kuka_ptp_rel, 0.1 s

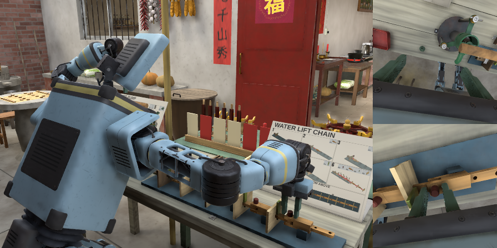R joints 135 104 -102 96 87 -90 -8, 331 -652 69, 0 0 -100, 0 -100 0, 29. L joints 160 54 -84 109 -55 115 -115, 389 270 368, 0 0 -100, 0 -100 0, 110. Torso joints 325. Base. Camera -585 -997 648, 73 62 -29, 64 -76 -2

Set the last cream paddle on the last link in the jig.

R: PTP_REL {A1 0.27, A2 -0.17, A3 1.61, A4 0.07, A5 0.17, A6 -1.88, A7 0.16}
